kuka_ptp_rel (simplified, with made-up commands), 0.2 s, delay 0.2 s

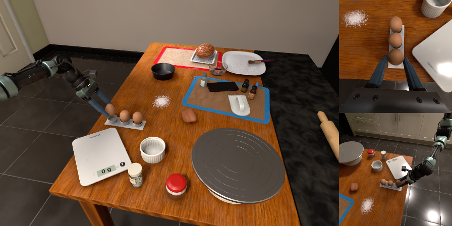R joints -55 31 32 61 -48 -75 -100, 542 194 61, 44 -35 -83, -72 -69 -9, 41. Torso joints 677. Camera 399 -504 606, 41 65 -64, 85 -53 0

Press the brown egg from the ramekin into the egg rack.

PTP_REL {A1 0.53, A2 0.18, A3 -0.29, A4 -1.74, A5 -0.33, A6 1.18, A7 0.71}
GRIP(36.2)
